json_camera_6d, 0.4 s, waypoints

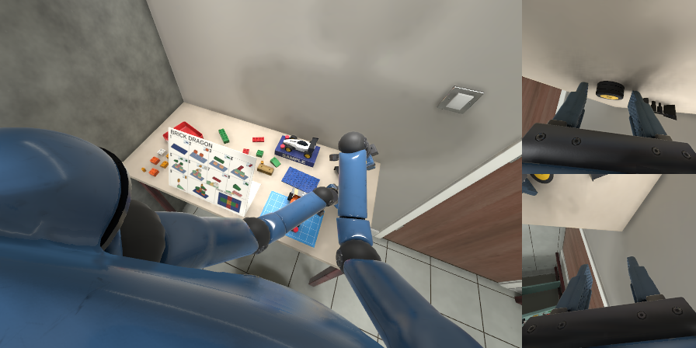R 408 -53 784, 61 16 78, -19 -92 33, 52. L 371 96 915, 66 6 75, -48 -73 48, 59. Base. Camera 837, 0 -55 -83
{"right": {"position": [0.408, -0.053, 0.784], "rotation": [-0.771, 0.348, 0.533, -0.185, -0.924, 0.334], "gripper": 0.052}, "left": {"position": [0.371, 0.096, 0.915], "rotation": [-0.575, 0.681, 0.454, -0.483, -0.730, 0.484], "gripper": 0.059}, "base": [0.000, 0.000, 0.000]}

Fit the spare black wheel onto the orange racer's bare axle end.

{"right": {"position": [0.407, -0.053, 0.784], "rotation": [-0.771, 0.348, 0.533, -0.185, -0.924, 0.334], "gripper": 0.052}, "left": {"position": [0.372, 0.096, 0.914], "rotation": [-0.575, 0.681, 0.454, -0.483, -0.730, 0.484], "gripper": 0.019}, "base": [0.000, 0.000, 0.000]}
